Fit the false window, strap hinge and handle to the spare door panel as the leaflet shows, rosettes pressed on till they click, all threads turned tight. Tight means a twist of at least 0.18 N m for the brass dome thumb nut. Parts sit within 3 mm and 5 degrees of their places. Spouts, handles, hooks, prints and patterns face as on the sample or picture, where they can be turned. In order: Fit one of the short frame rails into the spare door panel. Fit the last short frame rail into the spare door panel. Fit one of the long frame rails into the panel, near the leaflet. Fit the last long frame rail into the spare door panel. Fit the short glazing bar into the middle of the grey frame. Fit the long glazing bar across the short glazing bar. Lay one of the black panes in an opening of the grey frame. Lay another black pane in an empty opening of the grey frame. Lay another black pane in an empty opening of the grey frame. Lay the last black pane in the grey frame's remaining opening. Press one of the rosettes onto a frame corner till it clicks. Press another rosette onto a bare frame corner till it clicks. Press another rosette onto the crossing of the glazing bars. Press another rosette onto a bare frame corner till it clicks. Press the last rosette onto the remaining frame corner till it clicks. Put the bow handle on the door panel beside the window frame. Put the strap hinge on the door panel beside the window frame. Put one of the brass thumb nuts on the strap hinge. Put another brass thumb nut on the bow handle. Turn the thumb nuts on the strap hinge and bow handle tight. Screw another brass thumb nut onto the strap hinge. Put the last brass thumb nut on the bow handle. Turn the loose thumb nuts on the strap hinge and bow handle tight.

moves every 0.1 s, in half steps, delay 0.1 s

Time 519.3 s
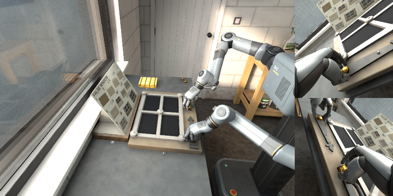C535 R568673476499600500419499442027t517525623i525568624m506569624r487540564e640583551 L560673405498600500600502503027t517475623i526431625m506432624r487458559e642633334

R500498500500452500500 L500498500500486500500r500501505
R495498503501464501500e477436450 L500500500r500501505
R496498504501472501500e487476475 L500500500500498500500r500501504
R503500500500484500500e495498493
R503500500499494499500
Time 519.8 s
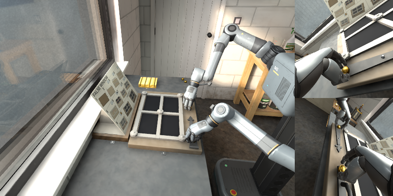C535 R568672476498600499445499416028t517524623i525569624m506570624r487540566e636572543 L560673404498600500599502512027t517475623i526431625m506431624r487460566e641635335

hold
hold
R501500499500502500500t500502500i500498500m500498500 L499500499500502500500t500498501i500504500m500502501
R501500499500504500500t500505500i500496500m500496500 L500502500500504500500t500496501i499506500m500504501
R500500500500506500500t500501500i500496500m500496500 L500500500500506500500t500496500m500505500
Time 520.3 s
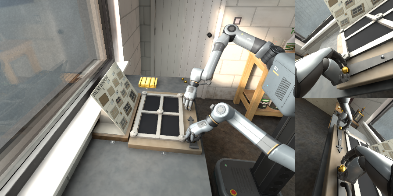C535 R568672476499600499446498416027t517525623i525568624m506569624r487540566e636571542 L560673404498600500599502511025t517474624i525433625m506432625r487460566e641635335

R501500499500510500500t500499500i500496500m500496500e496482486 L501500499500510500500i500502500m500503500
R503500497501514499500i500496500m500496500e507516517 L501500499500516500500t501491497i500504498m500504498
R503500497501518499500t500505499i500499500m500499500e516546542 L500500500500520500500t501485495i499508497m500506497r500500497
R500500503500528500500t501517496i500495498m500496498r500500498 L500498500500526500500t501483495i499509497m500507497
R499500501500546500500t503528491i499490496m500490495r500500497 L500498500500540500500t501478493i499512497m500509497r500500497
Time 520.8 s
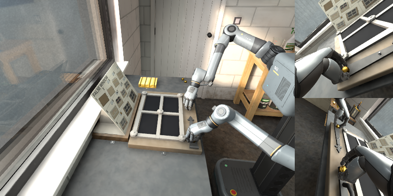C535 R568672475499600500435500424021t517526623i525563624m506564624r487540566e638577547 L560673404498600500600502496018t517470623i525436624m506437624r487460565e643631332

R499500499499564501500t504532488i499486495m500487494 L500498500500552500500t502477492i499512496m500510496r500500497
R497498500499574501500t504530488m500487494r500500497 L500498500500560500500i499512496r500500497
R496498502500588500500t504530488i499486495m500485493r500500497 L499500499500570500500t502479493r500500497
R496500502501600501500e469536475 L499500499500580500500t502477492i499513496r500500497
R496498502501606501500t504528489i499487495m500485494r500500497 L500500497500586500500t502480494i499511497m500509497
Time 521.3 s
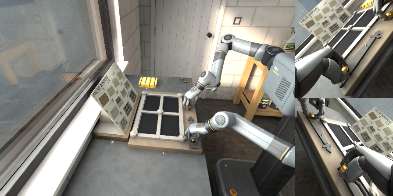C535 R568673475499600500401500484015t516531623i525561624m506564624r487541562e638594550 L560673404499600501582501443016t517469623i525436624m506437624r487460560e644620326

R496498502500606500500t504526490i499488496m500486494e446524443 L500500497500580500500m500509496r500499498
R499500504501606499500t503524491i499489496m500487494r500501497 L500500500500560500500t500481494i499512496r500499498
R502498504503596500500t503523492i499490497m500488495e452520433 L500500503500540500500
R503498503503570500500t503521493r500501498e464506444 L501500501500520500500t497485495i499511497m500507497r500499499
R503498503503542500500i499491497m500489496r500501499 L503500503500508500500
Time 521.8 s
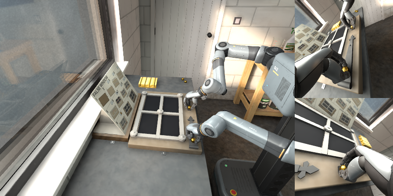C535 R568673475499600501429499571016t517531623i525561624m506564624r487541558e625599534 L560673404499600502540502408016t520469623i525436625m506437624r487459557e639615328

R506500503501518499500t502518494r500501499 Lt496484495r500498499
Ri499491497m500489496r500501499
R504500501t502517495 L501500501
Rm500489495
Rt501512497i500494498m500493497 Lt497489497i500507498m500504498
